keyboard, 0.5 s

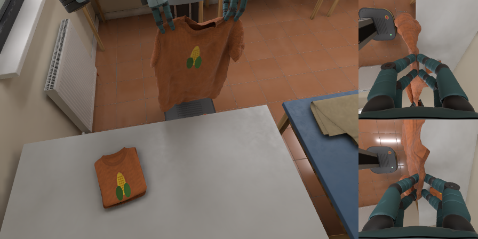R -73 461 684, 23 96 -18, 10 -20 -97, 0, tips 19 -1 131, 19 15 130, -19 12 131, -19 -3 131. L 156 459 718, -17 96 -23, 18 -20 -96, 0, tips 19 4 132, 19 -11 132, -19 -8 132, -19 7 132. Base. Camera 1753, -5 84 53, 100 6 0

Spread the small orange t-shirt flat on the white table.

R> a3 f38 w11 L> a2 f33 w10
